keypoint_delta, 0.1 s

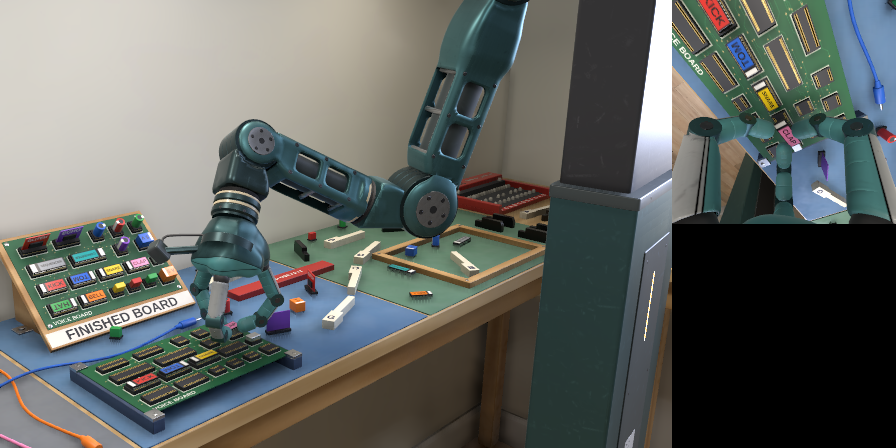R -130 425 925, -4 100 2, 17 -2 98, 22, tips 0 -21 136, 16 9 136, -15 9 136. Base. Camera 469, 1 28 96, 100 -2 0

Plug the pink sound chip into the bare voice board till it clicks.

R501511501510499510508501480t500501500i497499498m503499499 B500500500
